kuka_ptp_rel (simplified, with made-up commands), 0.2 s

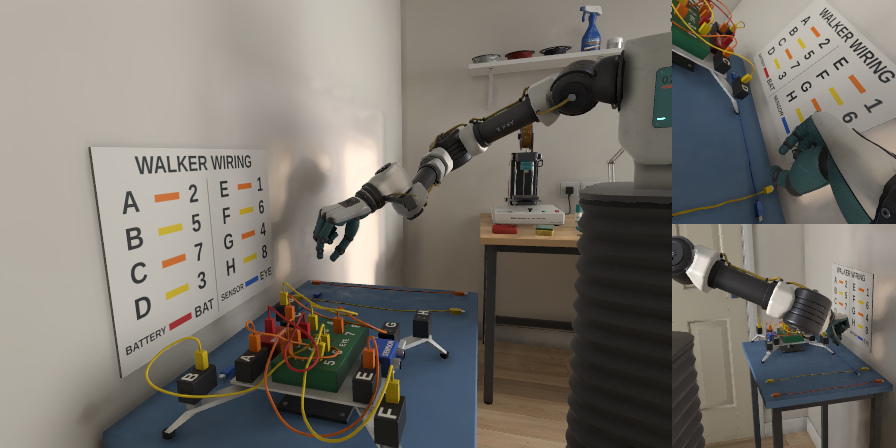R joints -23 69 101 3 -36 63, 445 -565 121, 24 -31 -92, 92 -23 32, 8, tips 16 30 124, 15 64 126, 7 43 74, -10 40 66, -22 39 59. Torso joints 369. Base. Camera 1060 4 324, -74 -65 -16, -66 75 -4

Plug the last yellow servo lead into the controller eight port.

PTP_REL {A1 1.79, A2 -1.49, A3 -2.12, A4 2.03, A5 2.27, A6 -11.05}
GRIP(8.2)
